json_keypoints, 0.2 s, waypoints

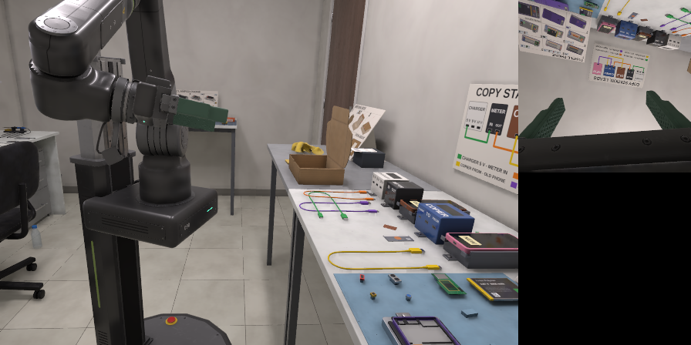R 348 -267 315, 82 53 -20, -57 78 -26, 110. Base. Camera 596 -755 382, -31 91 -27, 94 33 4
{"arm": {"points": [249.0, -330.9, 338.8, 384.7, -317.7, 331.6, 310.7, -216.2, 297.9]}, "base": [0.0, 0.0, 0.000]}

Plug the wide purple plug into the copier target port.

{"arm": {"points": [290.7, -291.5, 340.0, 419.9, -255.1, 315.4, 324.7, -176.9, 274.1]}, "base": [0.3, -0.2, 0.000]}
